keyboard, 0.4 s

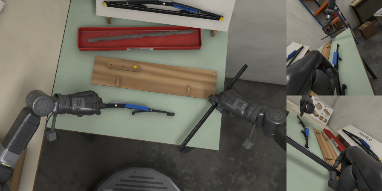R 254 1224 264, -40 89 20, -69 -44 57, 2, tips 18 34 107, 18 57 108, 7 44 64, -10 42 58, -22 41 52. L -151 1208 234, 29 96 3, -95 29 -11, 0, tips 21 -44 80, 17 -48 125, 6 -43 74, -10 -41 66, -23 -38 60. Base. Camera 1272, 0 97 24, 100 0 0

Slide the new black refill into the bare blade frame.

R> d21 f2 s6 k2 e15 l1 x2 L> d11 f26 w31
